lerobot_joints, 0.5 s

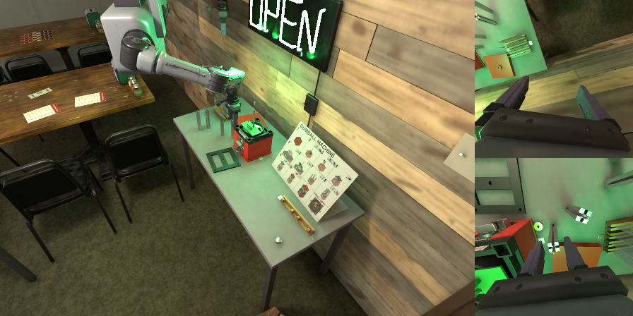R joints 70 5 -106 75 -68 -14 132, 434 3 873, 0 0 -100, -46 89 0, 40. L joints -12 122 4 107 -70 27 117, 395 506 1212, 0 0 -100, 0 100 0, 94. Torso joints 547. Base. Camera 398 -1336 1854, 3 72 -70, 100 -5 0
{"right_j1.pos": 70.5, "right_j2.pos": 5.5, "right_j3.pos": -105.8, "right_j4.pos": 75.2, "right_j5.pos": -68.0, "right_j6.pos": -14.3, "right_j7.pos": 132.2, "right_grip.pos": 42, "left_j1.pos": -12.3, "left_j2.pos": 122.2, "left_j3.pos": 4.2, "left_j4.pos": 107.4, "left_j5.pos": -70.3, "left_j6.pos": 26.8, "left_j7.pos": 116.9, "left_grip.pos": 100, "t1.pos": 547.0, "forward.pos": 0.0, "left.pos": 0.0, "turn_left.pos": 0.0}

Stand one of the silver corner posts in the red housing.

{"right_j1.pos": 69.1, "right_j2.pos": 5.0, "right_j3.pos": -106.5, "right_j4.pos": 73.2, "right_j5.pos": -66.4, "right_j6.pos": -14.8, "right_j7.pos": 130.7, "right_grip.pos": 0, "left_j1.pos": -12.3, "left_j2.pos": 122.2, "left_j3.pos": 4.2, "left_j4.pos": 107.4, "left_j5.pos": -70.3, "left_j6.pos": 26.8, "left_j7.pos": 116.9, "left_grip.pos": 100, "t1.pos": 547.0, "forward.pos": -0.1, "left.pos": 0.0, "turn_left.pos": 0.0}
